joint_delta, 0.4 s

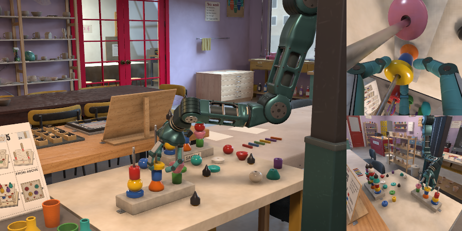R joints -71 9 90 -48 -74 -90, 314 384 125, 22 28 -93, -97 17 -18, 53, tips 0 -37 153, 24 14 150, -35 20 152. Torso joints 803. Base. Camera -886 931 549, 88 -44 -19, -45 -89 -1

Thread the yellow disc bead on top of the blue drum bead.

R491484565507464466505t500497500i503502500m499501500 B500500500
